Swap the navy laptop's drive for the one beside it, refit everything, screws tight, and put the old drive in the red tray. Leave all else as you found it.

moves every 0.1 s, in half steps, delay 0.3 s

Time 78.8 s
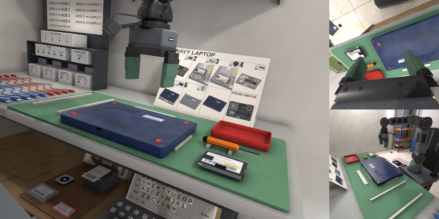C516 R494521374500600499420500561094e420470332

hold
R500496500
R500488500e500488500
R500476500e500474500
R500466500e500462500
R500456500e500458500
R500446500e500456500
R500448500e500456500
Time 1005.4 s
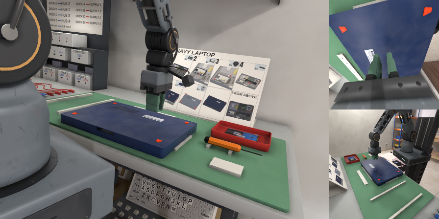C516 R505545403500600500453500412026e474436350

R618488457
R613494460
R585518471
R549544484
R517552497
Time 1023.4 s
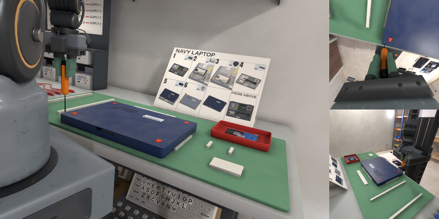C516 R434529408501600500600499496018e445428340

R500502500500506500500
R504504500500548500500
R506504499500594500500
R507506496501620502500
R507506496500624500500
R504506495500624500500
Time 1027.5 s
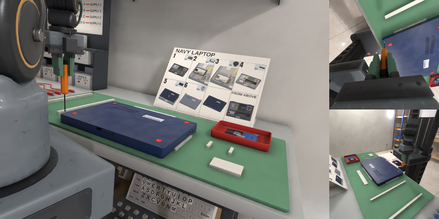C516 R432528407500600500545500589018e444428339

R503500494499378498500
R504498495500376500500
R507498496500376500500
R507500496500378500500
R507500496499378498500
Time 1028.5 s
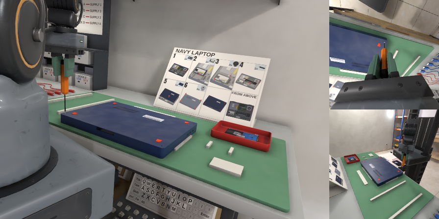C516 R434528404500600500402500480018e445427338

R504500507502376499500
R502500508502376499500
R501500506500378500500
R499498507499378498500
R497498506500378500500
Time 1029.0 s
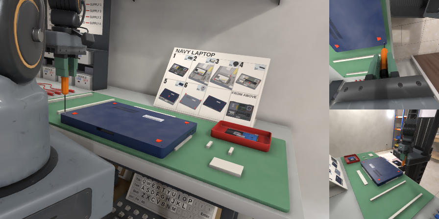C516 R435528406500600500475500403018e445427339

R496500505500376500500
R496502505500376500500
R495500503500376500500
R494500501500386500500
R496502500502428499500
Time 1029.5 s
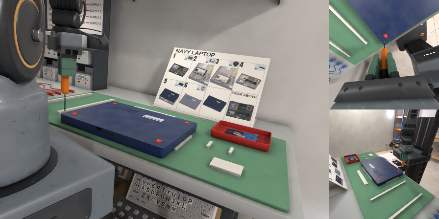C516 R435528407500600500576500435018e445428340

R498508501500480500500
R503508501500544500500
R506504499500594500500
R507506496501620502500
R507506496500624500500
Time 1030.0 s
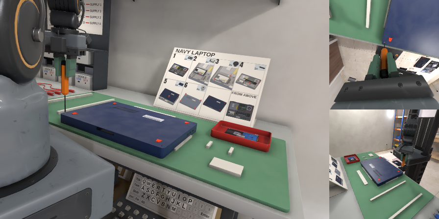C516 R434529408500600500600500494018e445428341

R506506494500626500500
R503506494500626500500
R502506492500626500500
R501506493498626501500
R501506493498626501500
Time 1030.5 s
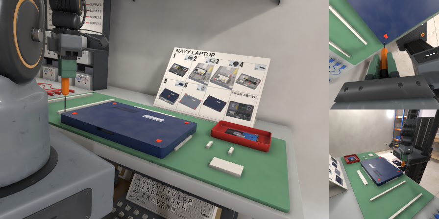C516 R435529407500600500540500408018e445428340

R498506492498626501500
R496506493500626500500
R494506494498626501500
R494506497499624503500
R494506497499624503500
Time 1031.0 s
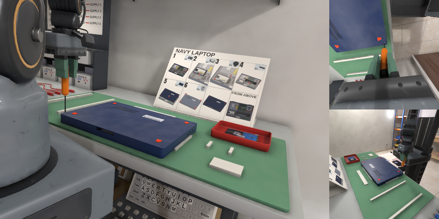C516 R435529405501600500435501424018e445427338

R493506499501626502500
R493506499501626502500
R492506502499626503500
R493506504499626503500
R496506505499626503500
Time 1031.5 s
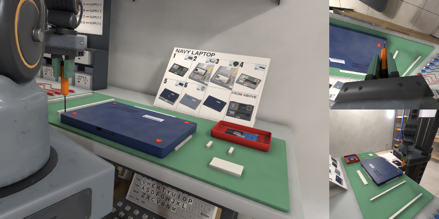C516 R433529404501600500403501526018e445427338

R497506506501624502500
R498506505501624502500
R499506507501626502500
R501506506501626502500
R504506507501626502500
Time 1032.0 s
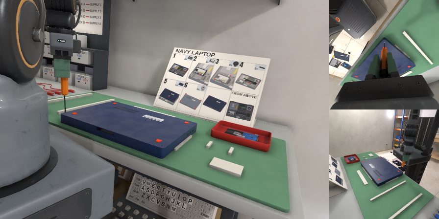C516 R432529406501600500481500598018e444428340

R506506506501626502500
R505506504501618502500
R504506503500576500500
R501506502500530500500
R500506500
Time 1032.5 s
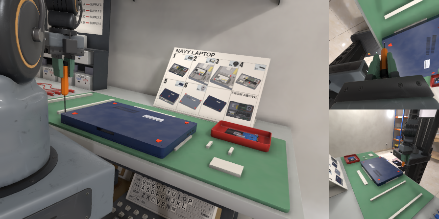C516 R433529407500600500580500560018e444428341

hold
hold
R500500500
R500494500500494500500
R499494498500452500500
R495496496500406500500
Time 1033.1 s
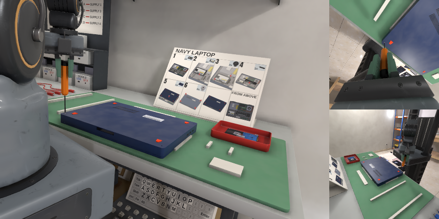C516 R433529408500600500591500541018e444428341

R494498494500382500500
R497500495500378500500
R499500494500378500500
R501500493499378498500
R502500492499376498500
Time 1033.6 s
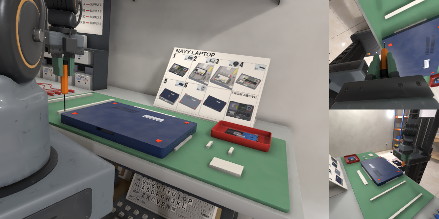C516 R432528407500600500546500589018e444428339

R502500492500376500500
R503500494500378500500
R504500495500378500500
R507500496499376498500
R508500498499376498500
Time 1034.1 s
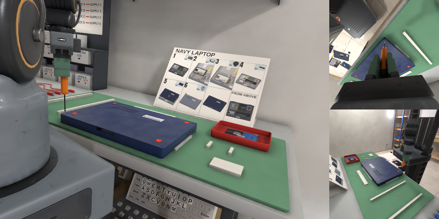C516 R432528405500600500440500580018e445427338

R509500500500376500500
R507500501500378500500
R506500503500378500500
R505498504499376498500
R505498504499376498500
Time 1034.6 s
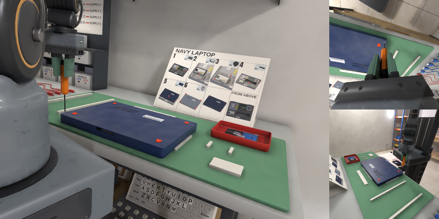C516 R434528404500600500402500481018e445427338

R503500505502378499500
R504500507500378500500
R502500508500376500500
R499500507500376500500
R497500506500378500500
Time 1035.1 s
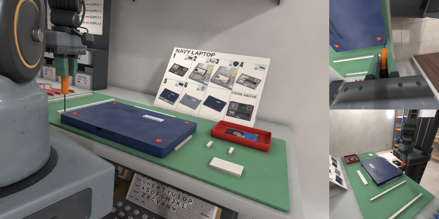C516 R435528406500600500474500403018e445427339

R496500505500378500500
R496500505500376500500
R495500503502376499500
R494500501502386499500
R496504500500426500500
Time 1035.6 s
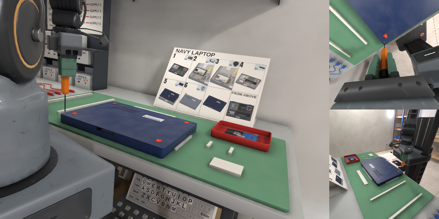C516 R435528407500600500576500435018e445428340

R498506501500480500500
R503506501500546500500
R506504499500594500500
R507506496501618502500
R507506496500624500500
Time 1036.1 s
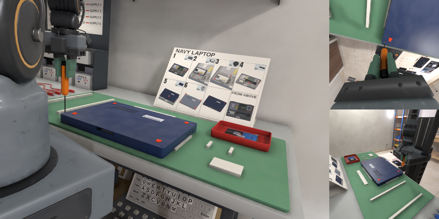C516 R434529408500600500599500490018e445428341

R504506495500626500500
R503506494500626500500
R502506492501626502500
R501506493501626502500
R499506494498626501500
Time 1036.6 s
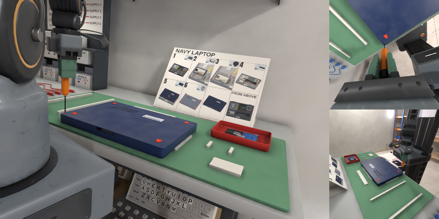C516 R435529407501600500540500408018e445428340

R497506495498626501500
R496506493499624503500
R494506494501624502500
R494506497501626502500
R494506497499626503500
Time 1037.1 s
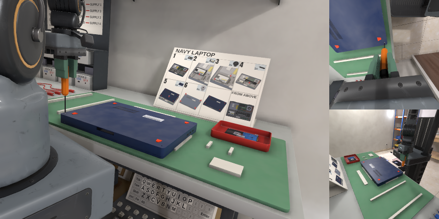C516 R435529405501600500435501424018e445427339

R493506499499626503500
R494506501499626503500
R492506502499624503500
R493506504501624502500
R496506505501626502500
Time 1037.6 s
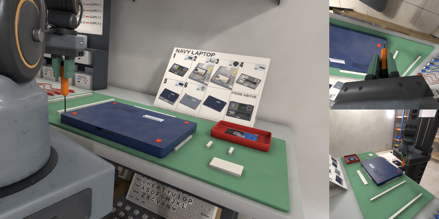C516 R433529405501600500403501526018e445427338

R497506506499626503500
R499506507499626503500
R499506507501626502500
R501506506501624502500
R503506505501624502500
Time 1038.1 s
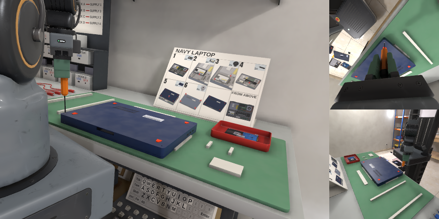C516 R432529406501600500481500598018e444428340

R505506504501626502500
R505506504500618500500
R504506503500576500500
R503506501500530500500
hold
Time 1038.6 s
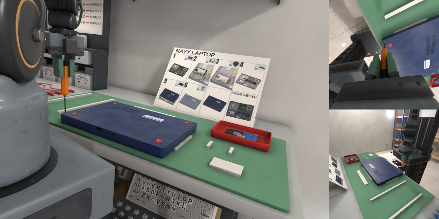C516 R433529407500600500580500560018e444428341

R500506500500502500500
hold
R500500500
R499494498500492500500
R498492497500452500500
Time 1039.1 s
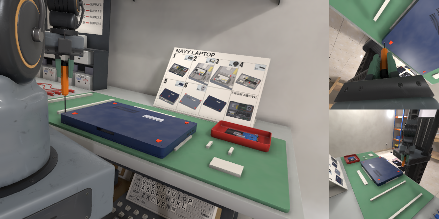C516 R433529408500600500591500541018e444428341

R495496496500406500500
R495500496500382500500
R497500495500378500500
R499498494500378500500
R501500493499378498500
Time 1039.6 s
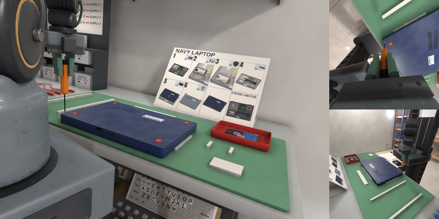C516 R432528407500600500555500583018e444428340

R501502493499376498500
R503500494500376500500
R503498494500378500500
R506500494500378500500
R507500496499376498500
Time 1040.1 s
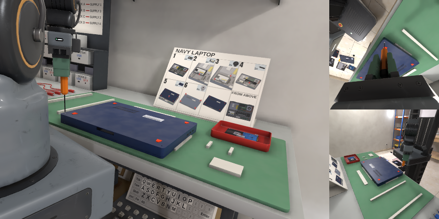C516 R432528405500600500449500586018e444427339

R508500498499376498500
R506500499500376500500
R507500501500378500500
R506500503500378500500
R506500503499376498500
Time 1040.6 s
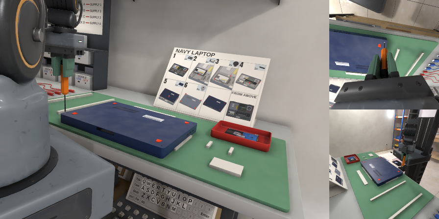C516 R434528404500600500400500492018e445427338

R505500504499376498500
R504498507500378500500
R502498508500378500500
R502500508502376499500
R499500507502376499500
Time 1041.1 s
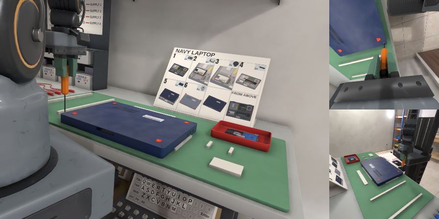C516 R435528405500600500464500407018e445427339

R497500506500378500500
R496500505500378500500
R496500505500376500500
R495500503500376500500
R494500501500386500500
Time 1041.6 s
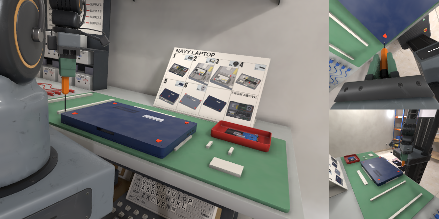C516 R435528407500600500568500427018e445428340

R496504500500428500500
R498508501500480500500
R503508501500544500500
R506504499500594500500
R507504496500618500500
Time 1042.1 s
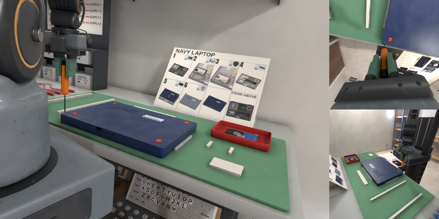C516 R434529408500600500600500493018e445428341

R506506494500624500500
R506506494500626500500
R503506494500626500500
R502506492500626500500
R501506493500626500500
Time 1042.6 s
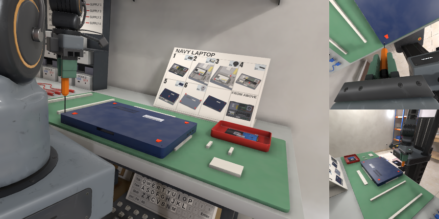C516 R435529407500600500550500413018e445428340

R501506493498626501500
R499506494498626501500
R496506493500626500500
R494506494500626500500
R494506497499626503500
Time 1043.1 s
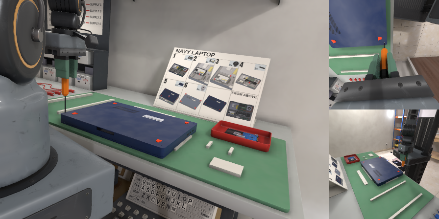C516 R435529405500600500443500418018e445427339

R495506498499624503500
R493506499501624502500
R493506499501626502500
R494506501501626502500
R493506504499626503500
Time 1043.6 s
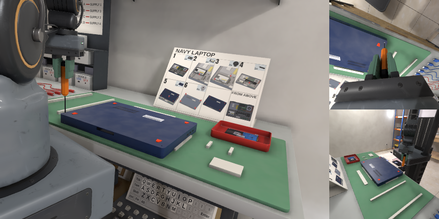C516 R433529405501600500401501515018e445427338

R494506506499626503500
R497506506499626503500
R498506505501624502500
R499506507501626502500
R501506506501626502500
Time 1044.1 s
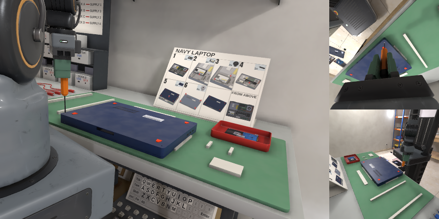C516 R432529406501600500471500596018e444428340

R504506507501626502500
R506506506501626502500
R505506504500618500500
R504506503500576500500
R502506499500530500500
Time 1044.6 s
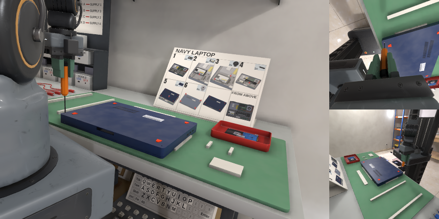C516 R432529407500600500573500568018e444428341

hold
hold
R500500500
R500494500500494500500
R499492498500452500500
R495496496500406500500
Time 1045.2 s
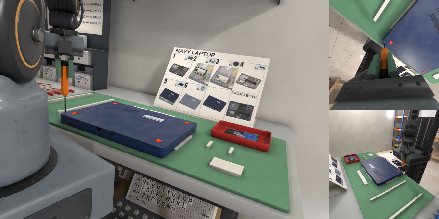C516 R433529408500600500591500541018e444428341

R494500494500382500500
R497500495500378500500
R499498494500378500500
R501500493499376498500
R501500493499376498500
